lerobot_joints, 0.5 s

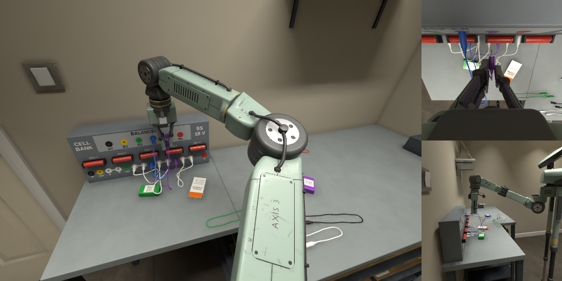R joints 9 112 -80 78 107 -100 42, 708 316 183, 8 5 -100, 51 -86 0, 10. Torso joints 567. Base. Camera 242 24 519, 82 23 -53, 27 -96 0
{"j1.pos": 9.2, "j2.pos": 112.4, "j3.pos": -79.7, "j4.pos": 78.1, "j5.pos": 106.8, "j6.pos": -99.9, "j7.pos": 42.0, "grip.pos": 9, "t1.pos": 567.3, "forward.pos": 0.0, "left.pos": 0.0, "turn_left.pos": 0.0}

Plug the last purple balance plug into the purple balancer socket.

{"j1.pos": 3.9, "j2.pos": 111.4, "j3.pos": -81.5, "j4.pos": 68.4, "j5.pos": 104.2, "j6.pos": -100.8, "j7.pos": 36.0, "grip.pos": 0, "t1.pos": 567.3, "forward.pos": 0.1, "left.pos": 0.1, "turn_left.pos": 0.0}
